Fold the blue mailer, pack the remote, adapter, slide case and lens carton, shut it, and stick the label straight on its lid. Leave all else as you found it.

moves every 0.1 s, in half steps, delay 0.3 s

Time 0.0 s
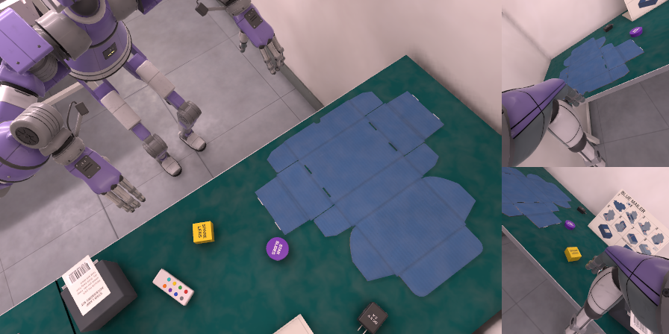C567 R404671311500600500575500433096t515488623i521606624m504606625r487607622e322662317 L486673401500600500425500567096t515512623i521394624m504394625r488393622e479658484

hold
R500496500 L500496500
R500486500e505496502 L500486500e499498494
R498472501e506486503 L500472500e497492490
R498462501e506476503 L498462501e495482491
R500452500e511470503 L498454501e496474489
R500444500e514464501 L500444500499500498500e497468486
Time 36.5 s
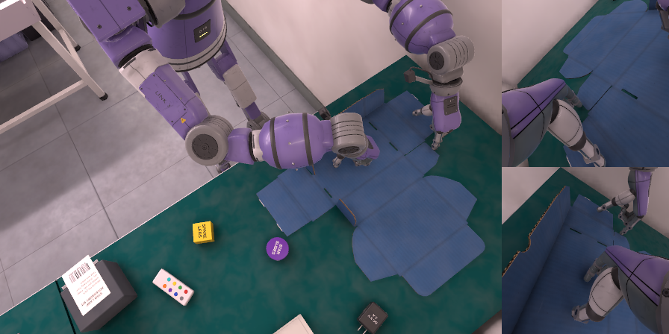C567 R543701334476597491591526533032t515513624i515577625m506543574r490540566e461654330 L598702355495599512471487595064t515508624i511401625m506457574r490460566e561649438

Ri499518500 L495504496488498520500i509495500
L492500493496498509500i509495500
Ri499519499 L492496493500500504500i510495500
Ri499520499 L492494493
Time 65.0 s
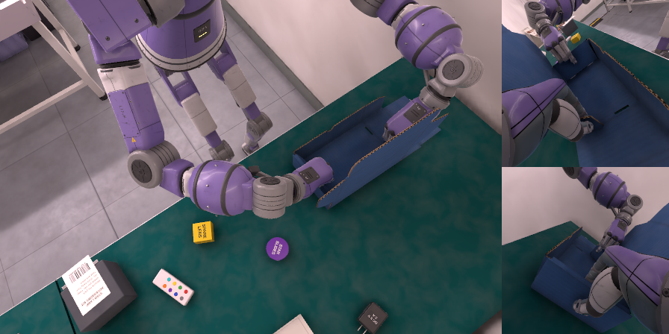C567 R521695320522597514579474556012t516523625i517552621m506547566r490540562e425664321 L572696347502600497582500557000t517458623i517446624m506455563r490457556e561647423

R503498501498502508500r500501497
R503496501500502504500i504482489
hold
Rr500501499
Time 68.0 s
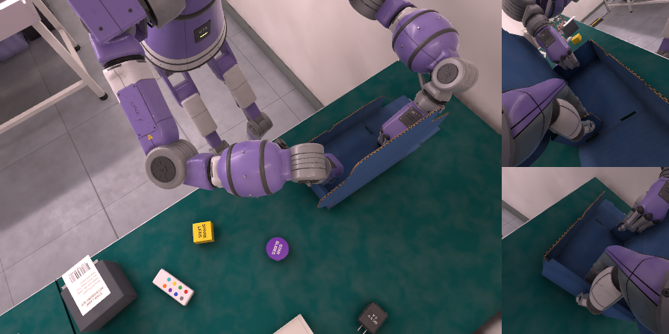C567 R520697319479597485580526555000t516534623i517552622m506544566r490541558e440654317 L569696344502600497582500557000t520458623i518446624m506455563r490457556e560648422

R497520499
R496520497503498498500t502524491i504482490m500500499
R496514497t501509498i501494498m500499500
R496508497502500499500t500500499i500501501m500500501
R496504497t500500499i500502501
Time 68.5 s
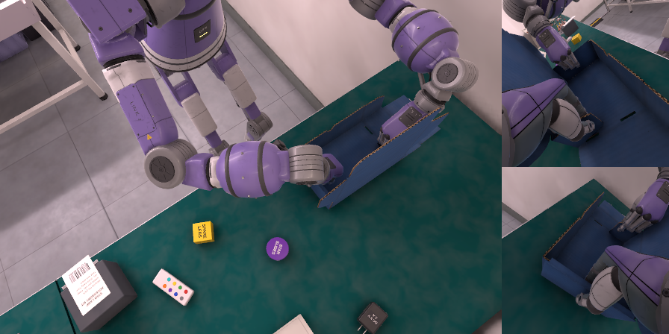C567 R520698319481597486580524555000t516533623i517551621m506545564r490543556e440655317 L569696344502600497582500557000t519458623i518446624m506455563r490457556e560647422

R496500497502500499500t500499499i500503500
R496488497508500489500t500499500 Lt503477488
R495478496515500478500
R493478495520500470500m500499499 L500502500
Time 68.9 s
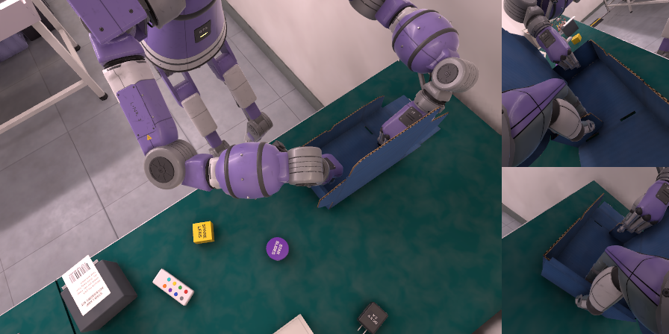C567 R520698319481597487580523556003t516531623i517552622m506545564r490543556e439655317 L569696344502600497582500557000t520458623i518446624m506455563r490457556e560648422

R493486495523500467500i500499500
R495498496523500467500i499500501m500499500r500499501 Lt503477489i504523488
R495510496520500470500
R496518497515502478500
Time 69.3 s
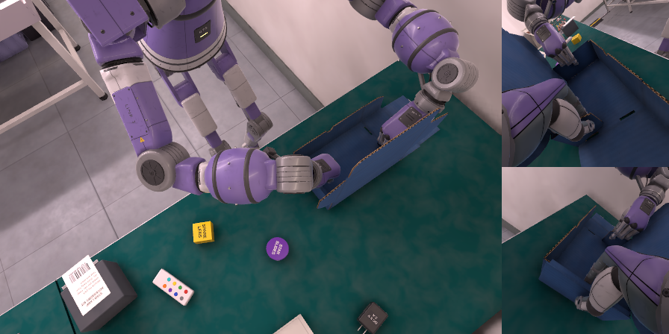C567 R519695319495600497582506557006t516529623i517554622m506545564r490543556e433657317 L569696344502600497582500557000t520458623i518446624m506455563r490457556e560648422

R496524497509502488500m500500501
R496528497505500493500
R494526497506500494500i500500499m500499502
R494526497507500496500
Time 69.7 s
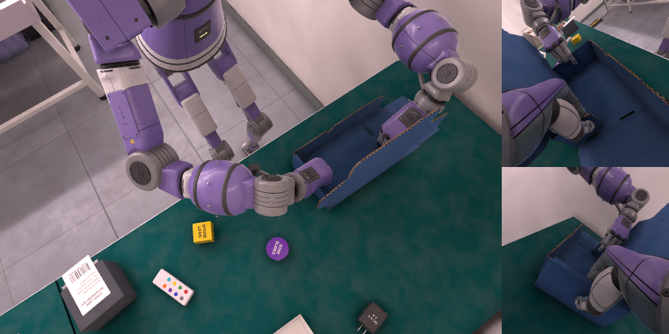C567 R520694319515598510581482556006t516529623i517554623m507545564r490542557e425663319 L569696344502600497582500557000t519458623i517446624m506455563r490457556e560648423

R494524497505500497500t499501501i498509503m500497512r500499509
R494512497498500505500t500509498i500500501m500496511r500499508
R496502497494500515500t501520494i502488496m500497507r500500503
R500504500494500515500t503529489i505474488m500499500r500500497
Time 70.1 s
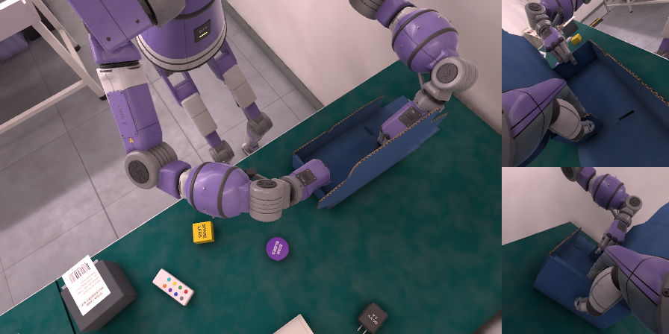C567 R520695319522596514579473555009t516527624i517554622m506547563r490542557e424664321 L569696345502600497582500557000t519458623i517446624m506455563r490457556e560648422

R503504501498500508500t504532486i506473485m500500497r500500497
R503502501500500504500m500500497r500500497
Rt504532485m500500497r500500497
Rt504531485i506474485m500500497
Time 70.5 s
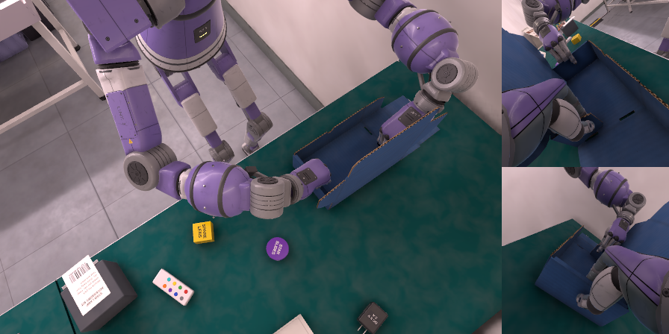C567 R519694319518598512580478556000t515534623i517554623m507544569r490541564e424663319 L569696344502600497582500557000t519458623i517446624m506455563r490457556e560648422

Ri506473485r500501497 Lt502477489
Rm500501498
hold
Ri506473484r500501499
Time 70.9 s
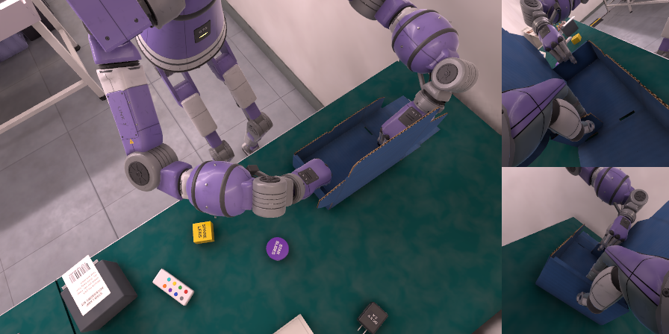C567 R519694319516598511581481556000t516535623i517553623m507544565r490541559e425662319 L569696344502600497582500557000t519458623i517446624m506455563r490457556e560648423

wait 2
R501502502
L500502500
R495502496500498500500 L493502499500496500500
R487502489500494500500 L484502500500494500500
R477500479500488500500 L469502501500490500500
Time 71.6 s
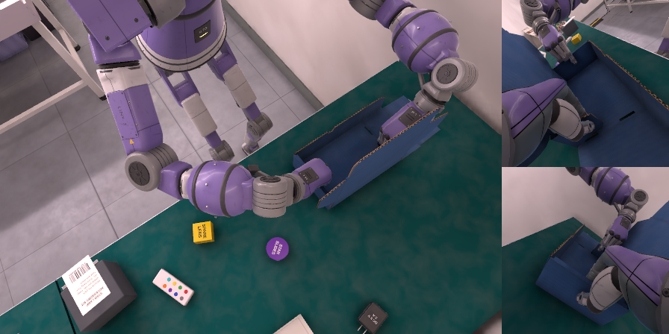C567 R519694319515598511581481556000t516535623i517553623m507545563r490543556e425662319 L569696344502600497582500557000t519458623i517446624m506455563r490457556e560648423

R466500468500484500500 L456502499500484500500
R462500464500482500500 L447500500500480500500
R462500464500480500500 L445500501500480500500
R463500466500482500500 L445500501500482500500
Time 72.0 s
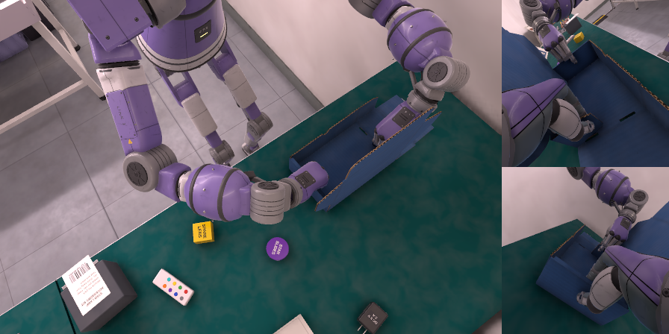C567 R517694317515598512578481560000t516536623i517554623m507545563r490543556e424661318 L566696344502600497580500561000t518458623i517446624m506455563r490457556e560649425

R466500468500484500500 L450502500500484500500
R476500477500486500500 L462502501498488501500
R485502485501490502500 L475500500498492501500
R492500493 L488500500500494500500
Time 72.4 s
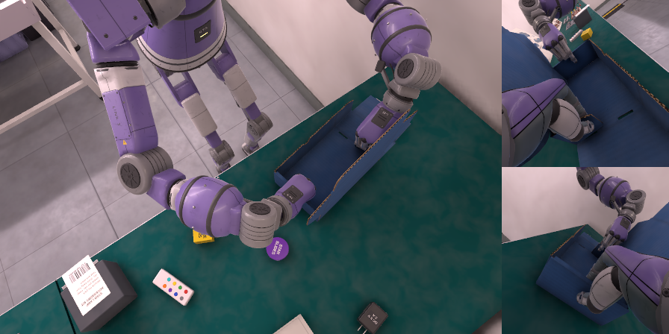C567 R507694308514598514568481571000t516535623i517554623m507545563r490543556e423658316 L553696344503600498569500572000t518458623i517446624m506455563r490457556e559652432

hold
hold
hold
hold
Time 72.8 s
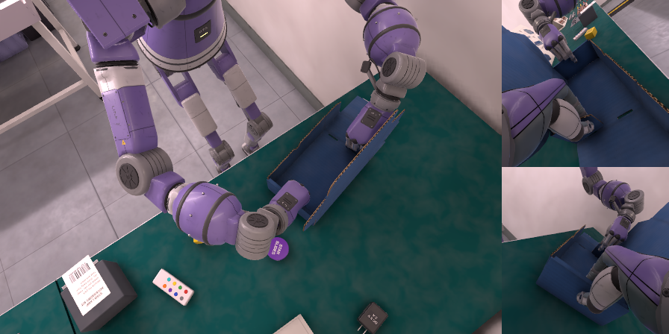C567 R504694306512598515564481575000t516535623i517554623m507545563r490543556e423656314 L548696344503600498564500576000t518458623i517446624m506455563r490457556e558653434

hold
L499500503
R498500501
hold
R498500501
hold
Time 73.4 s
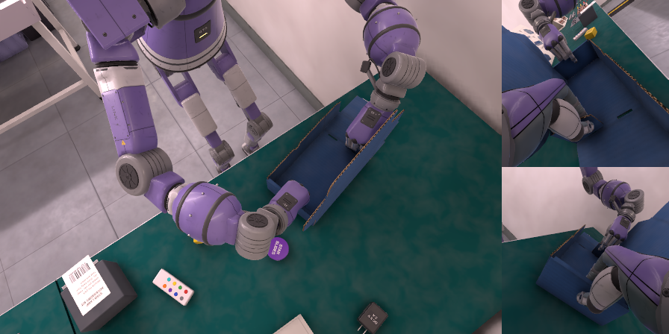C567 R504694306512598515564481575000t516535623i517554623m507545563r490543556e423656314 L548696344503600498565500576000t518458623i517446624m506455563r490457556e558653435

hold
L501500497
R501500497 L502500495500502500500 B498499502
R501500493500502500500 L503500489 B496497505
R501500490 L504500486500502500500 B494496507
R501500486499504498500 L505500481500504500500 B493496508
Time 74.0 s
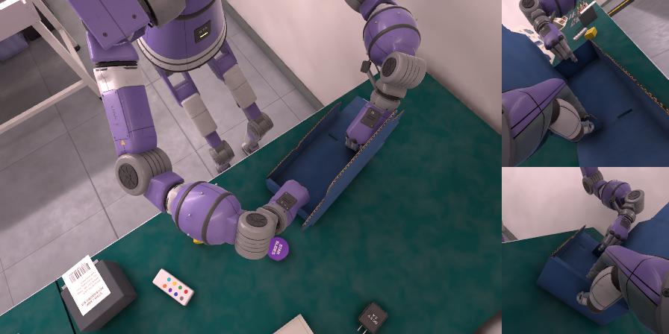C567 R504694306512598515564481575000t516535623i517554623m507545563r490543556e423657314 L548696344503600498565500576000t518458623i517446624m506455563r490457556e558653435

R502500483500504500500 L508500477500504500500 B491495510
R501500481500504500500 L510500474500504500500 B490494512
R501500481500506500500 L510500472500506500500 B489493514
R502500478500506500500 L510500469500506500500 B488492515
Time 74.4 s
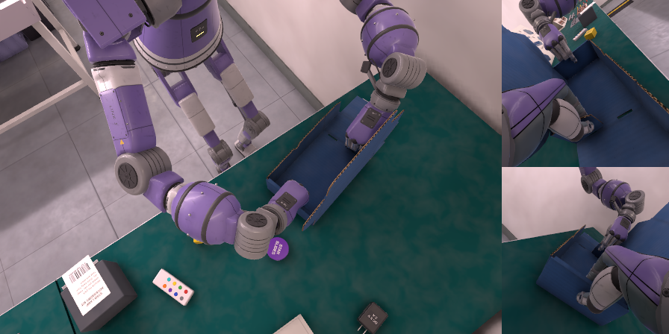C567 R504694306512598514564481574000t516535623i517554623m507545563r490543556e423656315 L548696344502600498565500576000t518458623i517446624m506455563r490457556e555653434

R503500477500506500500 L509500467499506498500 B487492515
R504500475500506500500t503529486i506472483 L511500466499506498500 B486492515
R503500476499506498500 L511500466500506500500 B487492516
R503500476499506498500 L511500466500506500500 B487492516
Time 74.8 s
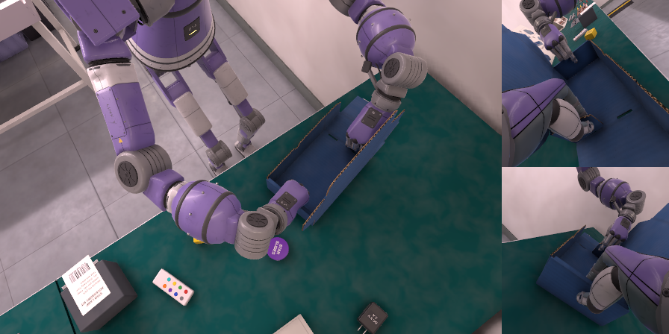C567 R504694306512598515564481575000t516535623i517554623m507545563r490543556e423655315 L548696344502600498565500576000t518458623i517446624m506455563r490457556e549653433

R503500477500506500500 L511500466 B488492515
R504500479500506500500 L511500471501504497500 B488492514
R503500480500506500500 L510500474501506497500 B489493513
R502500483 L509500475500506500500 B490494511
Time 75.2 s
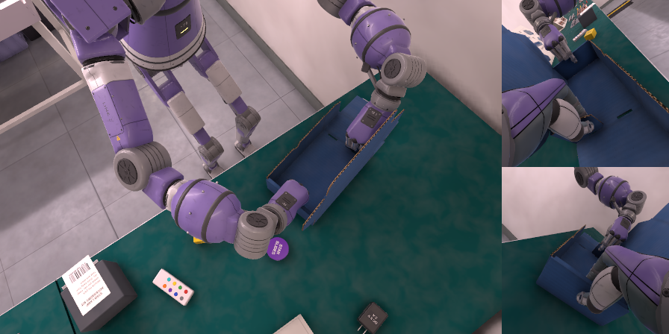C567 R504694306512598515564481575000t516535623i517554623m507545563r490543556e424653316 L548696344502600498565501576000t518458623i517446624m506455563r490457556e541651430

R501500486500504500500 L507500480 B492495509
R503500489 L507500484500502500500 B494496508
R502500492 L505500488 B496497506
R502500495 L502500492 B497498503
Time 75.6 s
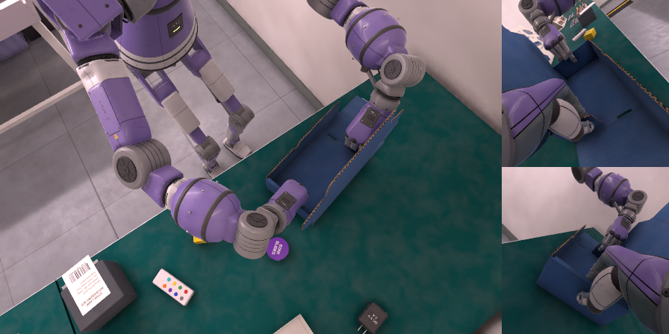C567 R504694306512598515564481575000t516535623i517554623m507545563r490543556e424652317 L547696345502600498565500576000t518458623i517446624m506455563r490457556e534649428

L503500496499500498500
R500500500500502500500
R500500500
L500500500
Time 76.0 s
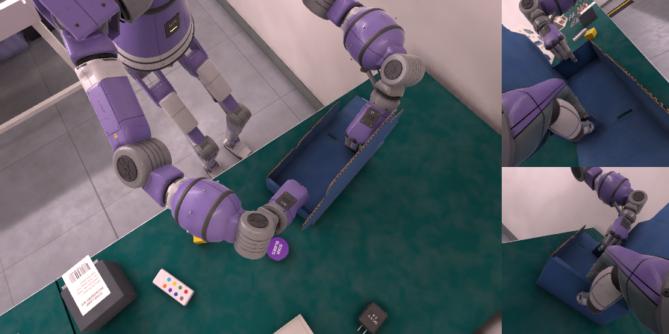C567 R504694306512598515563481575000t516535623i517554623m507545563r490543556e424651317 L547696344502600498565500576000t518458623i517446624m506455563r490457556e531648426

hold
hold
R493512508502504499500
R485522515503508496500t502522491i504478488
R484526513503504498500t501508498i501492497
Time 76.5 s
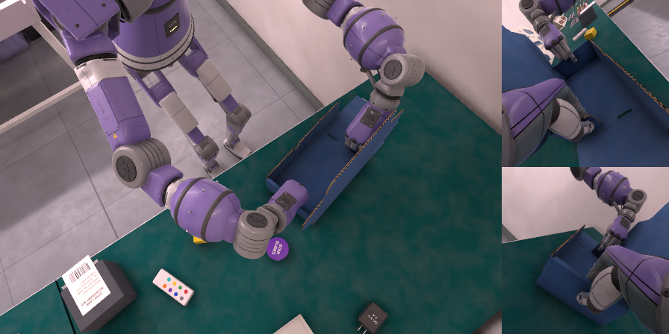C567 R504694306512598515564481574000t516535623i517554623m507545563r490543556e424651317 L548696344503600498565500576000t518458623i517446624m506455563r490457556e531648426

R490526506504500500500t501499500i500501500
R490526503506500499500t503497501
R489524501507500496500t502499500
R488524500507498496500t502500500
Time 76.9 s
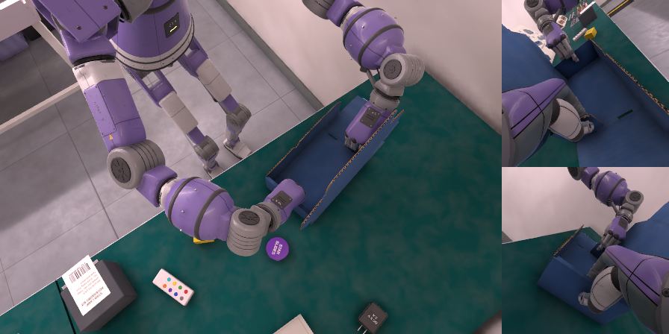C567 R503695307516598515566478571000t513536622i516555624m507545563r490543556e420654317 L547696345503600498565500576000t518458623i517446624m506455563r490457556e531648426

R488524500508498498500t501497500i500503500
Rt501494501i499508501m500496505r500499504
Rt500493501i498511501m500498506r500499505
Rt500496501i499507501m499497511r500499505
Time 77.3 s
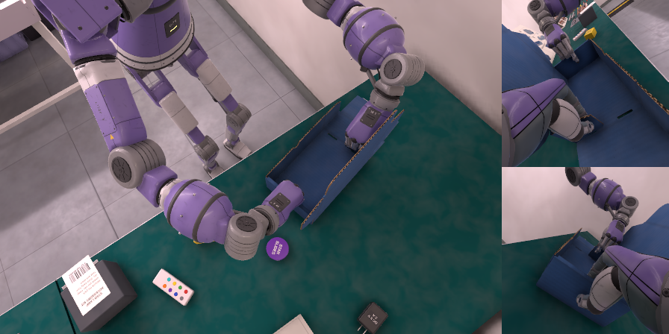C567 R503695307520596520565471571004t515533623i517556624m507547562r490543556e420655318 L548696345503600498565500576000t517458623i517446624m506455563r490457556e531648426

Rt500499501m499498509r500499505
Rm499499510r500499504
Rm500500509r500499503
R494520506t500497500i500503500m500500510 Lt502482492i503517492
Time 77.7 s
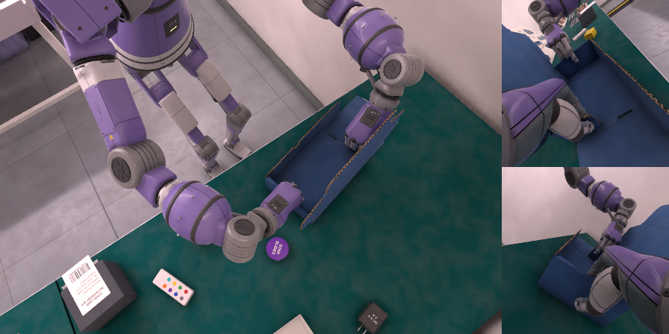C567 R502695307521595521565470570015t515526624i515566625m506545567r490541562e419655318 L547696345503600498565500576000t517458623i517446624m506455563r490457556e531648426

R497488506t500494500i500506501m500500511r500500501 Lt501494498i501506498
R499452507t500495500m499500511 Lt500501500i499500500
R507426508497502504500i500503500m499500507 Li497499500
R509428509493504508500m500501498 L501496502t499501500i499498500
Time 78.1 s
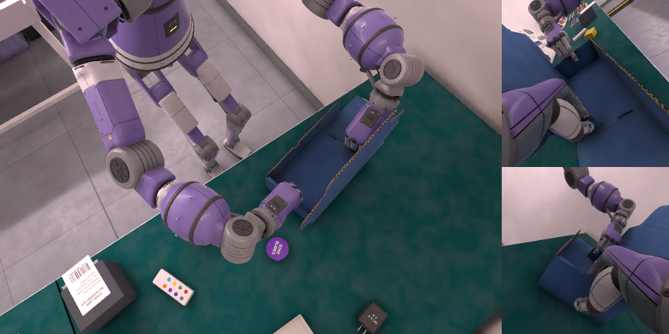C567 R501694306521596521565470570016t515525625i515568625m507543573r490540565e419655318 L548696344503600498565500576000t518458623i520446624m506455563r490457556e531648426

R518458513486506517500m500501494 L500474504499502498500t499502500i499498500
R529484518479508523500i499500500 L500448509496504497500t499507500i499494500m500500502r500501502
R531498522476508527500 L496436518495498496500t499514501i499487501m500499504r500501505
R531500522476510527500m500499498 L490436528497490495500t498519501i499482501m500501504r500503506
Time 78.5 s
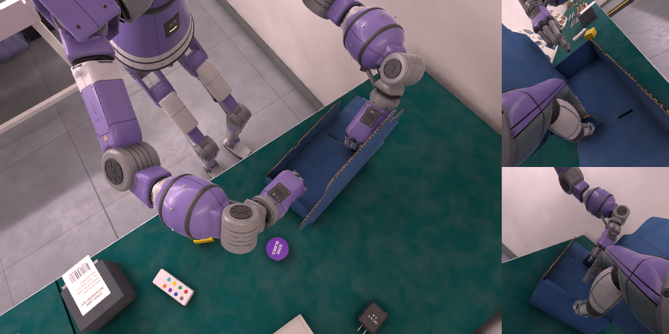C567 R503680308516597517568477570022t515521625i516573625m506544580r490540566e418651315 L547695345503600498565500576000t518461623i517444624m506455563r490457556e531648427

R531502524476510527500 L481456545500470500500m500502507r500502506
R531502522476510527500 L474480560502452503500m500501505r500501505
R531502522476510527500 L469494568503444505500m500500505
R528508521477510524500 L469496568504442507500t500502500m500500504r500500502
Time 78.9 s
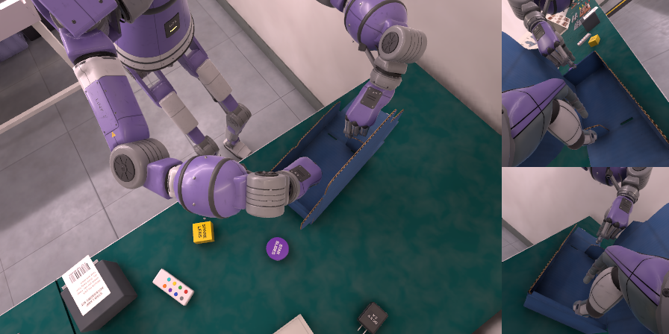C567 R508680312499600501574500567022t515521625i515572626m506544575r490540566e425647315 L547682348507600495563500578016t516474624i515431625m507455566r490459560e534646434

R521540518484510516500 L466498567506440506500t500501500
R514572513493512508500 L466498567506440506500r500500501
R507584508497510504500e503526517 L466498567504440507500
R503580505498506501500 L469500563503438505500
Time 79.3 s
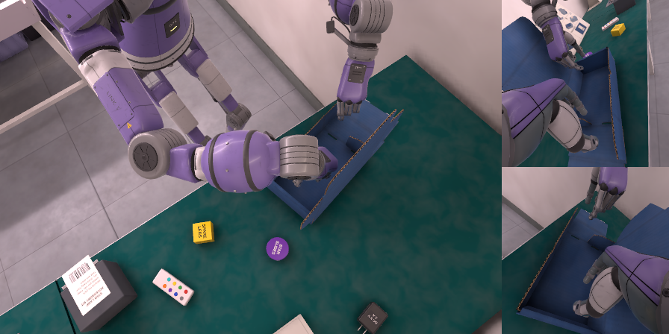C567 R514682316477596483576529558022t515521625i515572626m506543574r490540566e437642318 L539679364505600500522499598027t515482624i515424625m507456574r490460565e534649455

R501566502499504498500 L471512551502438503500
R500546500 L473524533497440502500
R500522500 L477534517495442498500
L479542507494442497500
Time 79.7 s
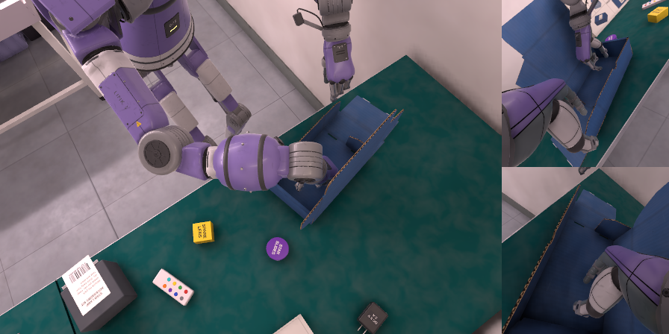C567 R516699318473595483579532552022t515521625i515572626m506543574r490540566e439647322 L532679378500600504476497597027t515482624i515424625m507456574r490460566e531649471

Ri500505501 L481544504494444497500
Ri500507502 L483538503494450497500
Ri499508502 L487532501494460497500e474538482
Ri499509502 L491524500496472497500e482526485
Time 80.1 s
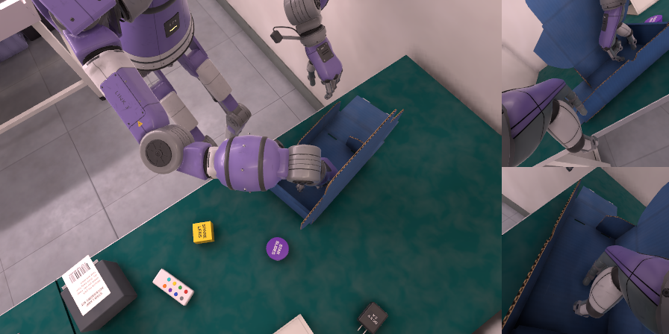C567 R517701318475595483580530552020t515521625i515568624m506543574r490540566e439649323 L527687382501600499436501577027t515482624i515424625m507456574r490460566e525656474

Ri499510502 L497512499499486498500e490514490
Ri499511502 Le495506496
hold
Ri499512502
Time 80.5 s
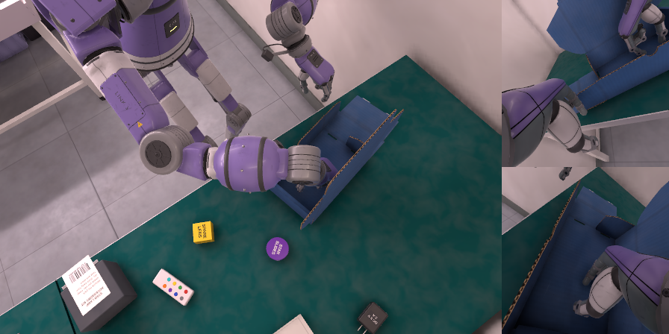C567 R516701318475595483580530552020t515521625i516568625m506543574r490540566e439649323 L524693383503600495418506557027t515482624i515424625m507456574r490460566e519665471

Ri499513502
Ri498514501
hold
Ri498515501 L503500496
hold
Ri498516502
hold
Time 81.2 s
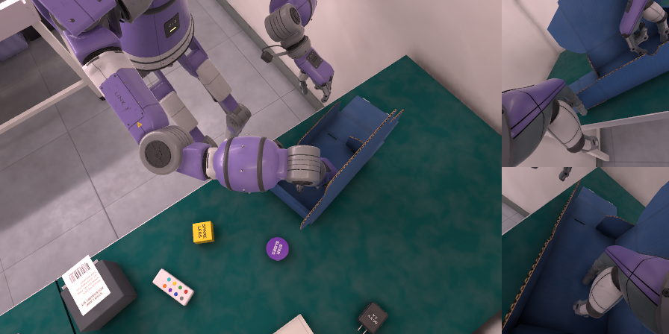C567 R516701318475595483580530552020t515521625i515569625m506543574r490540566e439649323 L524693383504600495418506557027t515482624i515424625m507456574r490460566e519665471

Ri498517501
Ri498518501 L516502484501494502500
L541506459502484503500
Ri498519501 L549504443500478504500
L539502446500474504500
Ri498520501 L527498450499476503500i500499500
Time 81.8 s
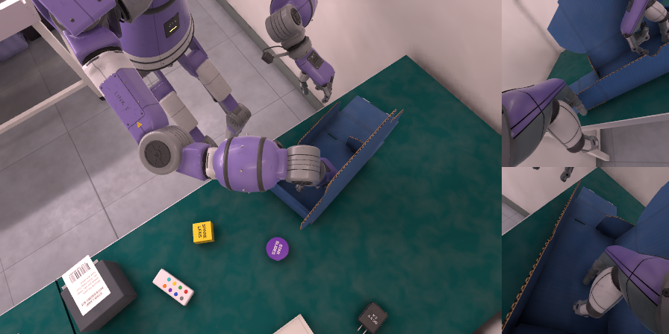C567 R516701318475595483580530552021t515521625i515570625m506543574r490540566e438649323 L526693381503600496417505555027t515482624i515424625m507456574r490460566e519666469

L516498450500484500500
Ri498521501 L507498450500490500500i500498500
L496498452504494503500e498496444
Ri497522500 L490498457505514504500
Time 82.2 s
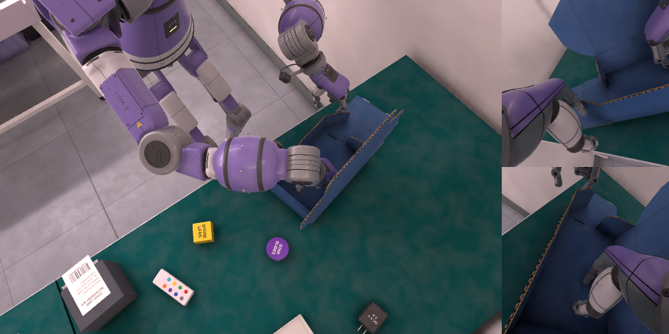C567 R516701318475595483580530552021t515521625i515570625m506543574r490540566e438649323 L534693370501600496408502540027t515482624i515425625m507456574r490460566e518669454

L490500469504548500500
L491502480503574498500
Ri497522500 L489502483503584498500
L482502485502586499500
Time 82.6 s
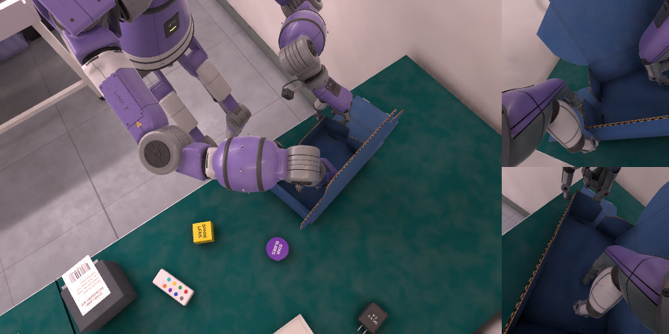C567 R516701318475595483580530552021t515521625i515571625m506543574r490540566e438649323 L534692361500600498407501537028t515482624i515424625m507456574r490460566e518669443

Ri497523500 L479502487502592499500
L479500491502590499500e535460522
Ri497523500 L481500495502588499500
Ri497524500 L478502498503590498500
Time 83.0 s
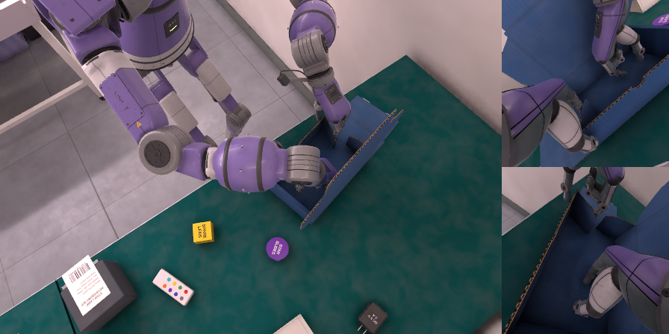C567 R516701318475595483580530552021t515521625i515571625m506543574r490540566e438649323 L530693357501600502446499584028t515482624i515423625m507456574r490460566e524663449

L479502503503588498500
L486502503502568499500
Ri497525500 L496500500500530500500i500501500
L496502500
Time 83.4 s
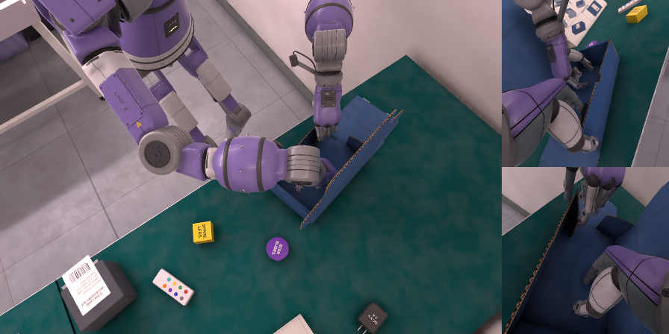C567 R516701318475595483580530552021t515521625i515571625m506543574r490540566e438649322 L525693356505600502511497599028t515482624i515423625m507456574r490460566e531655451

Ri497526500 L496502500501502502500t498500500i502501500
L497502499
Lt497499500
L500500500501494502500
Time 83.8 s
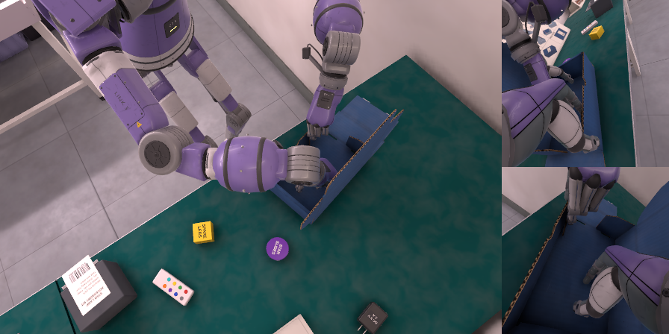C567 R516701318475595483580530552021t515521625i515571625m506543574r490540566e438649322 L524693356507600501540497592028t517483624i514424625m507456574r490460566e532653450

Ri497526500 L504494500503484505500
L513488499504470507500t496499500i502501501
Ri497526499 L522480499505458504500
Ri497527499 L534470504505456504500t498506499i502494500
